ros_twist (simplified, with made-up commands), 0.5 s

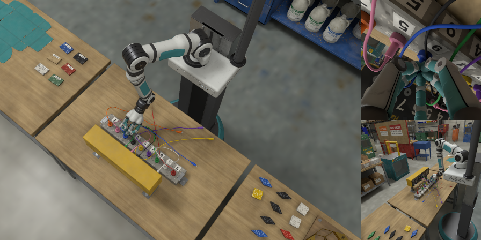R 518 -121 94, 74 -2 -67, 25 93 26, 8, tips 0 -11 145, 10 -3 144, 5 9 144, -9 12 147, -15 -5 146. Base. Camera 1022 525 1965, -37 -22 -90, -61 79 6

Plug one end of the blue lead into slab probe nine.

twist: {linear: {x: -0.009, y: 0.000, z: -0.001}, angular: {x: 0.00, y: 0.00, z: 0.00}}
gripper: {position: 0.000}
thumb: {thumb_x: 0.000, thumb_y: 0.000, thumb_z: 0.000}
index: {index_x: 0.000, index_y: 0.000, index_z: 0.000}
middle: {middle_x: 0.000, middle_y: 0.000, middle_z: 0.000}
ring: {ring_x: 0.001, ring_y: -0.002, ring_z: -0.002}
little: {little_x: 0.000, little_y: 0.000, little_z: 0.000}
cmd_vel: {linear: {x: 0.000, y: 0.000}, angular: {z: 0.000}}
